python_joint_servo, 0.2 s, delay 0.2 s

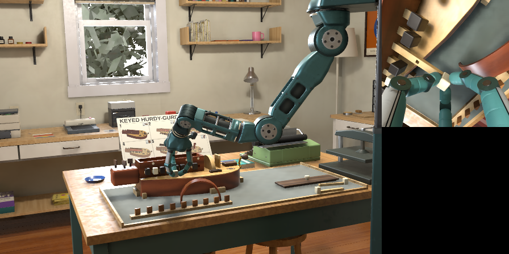R joints -22 28 80 -46 -82 -119, 589 70 116, 17 -11 -98, -71 67 -19, 15, tips 0 -16 151, 14 8 151, -14 8 151. Torso joints 683. Base. Camera -113 1447 503, 42 -90 -14, -91 -42 -3
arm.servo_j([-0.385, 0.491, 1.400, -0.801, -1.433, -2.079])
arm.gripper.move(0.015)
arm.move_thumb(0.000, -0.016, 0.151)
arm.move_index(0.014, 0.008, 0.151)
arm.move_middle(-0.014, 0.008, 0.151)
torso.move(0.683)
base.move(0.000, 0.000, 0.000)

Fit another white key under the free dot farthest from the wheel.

arm.servo_j([-0.304, 0.547, 1.303, -0.772, -1.351, -2.106])
arm.gripper.move(0.000)
arm.move_thumb(0.000, -0.002, 0.144)
arm.move_index(-0.007, -0.001, 0.139)
arm.move_middle(0.007, -0.002, 0.138)
base.move(0.000, 0.000, -0.001)
